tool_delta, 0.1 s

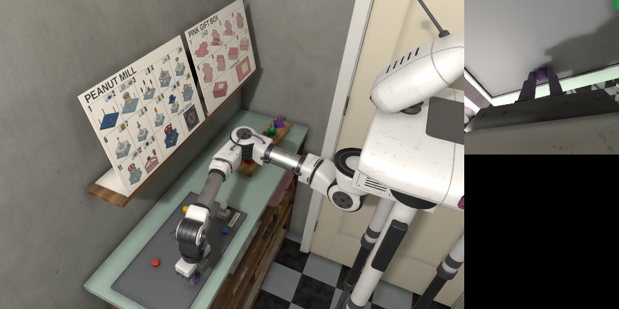R -104 991 595, 0 100 0, 53 0 85, 24. Base. Camera 1015, 1 64 77, 100 -1 0

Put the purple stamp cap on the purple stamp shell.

R501503495500500500477 B500500500
